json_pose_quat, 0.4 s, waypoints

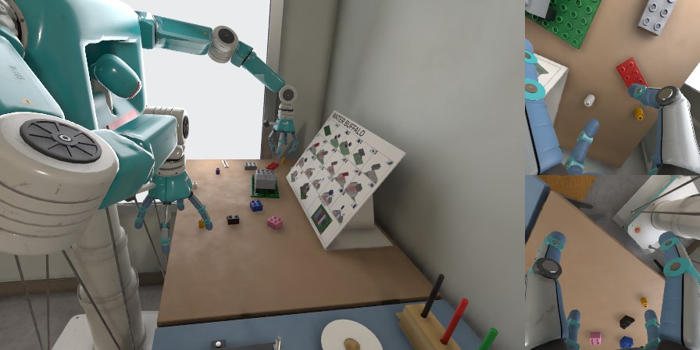R 273 -201 111, 0 1 -100, 0 100 1, 126, tips 0 -73 123, 72 0 123, 0 72 123, -72 0 123. L 569 363 83, -2 -10 -99, -96 26 0, 53, tips 0 33 123, 96 0 108, 0 -33 123, -92 0 112. Base. Camera 410 -724 478, 7 90 -42, 100 -5 6
{"right": {"position": [0.273, -0.201, 0.111], "rotation": [0.000, 0.000, 1.000, 0.005], "gripper": 0.126, "thumb": [0.000, -0.073, 0.123], "index": [0.072, 0.000, 0.123], "middle": [0.000, 0.072, 0.123], "ring": [-0.072, 0.000, 0.123]}, "left": {"position": [0.569, 0.363, 0.083], "rotation": [0.040, 0.606, -0.793, 0.032], "gripper": 0.053, "thumb": [0.000, 0.033, 0.123], "index": [0.096, 0.000, 0.108], "middle": [0.000, -0.033, 0.123], "ring": [-0.092, 0.000, 0.112]}, "base": [0.000, 0.000, 0.000]}

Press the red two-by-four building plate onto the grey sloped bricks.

{"left": {"position": [0.553, 0.358, 0.076], "rotation": [0.032, 0.773, -0.633, 0.043], "gripper": 0.052, "ring": [-0.096, 0.000, 0.109]}}
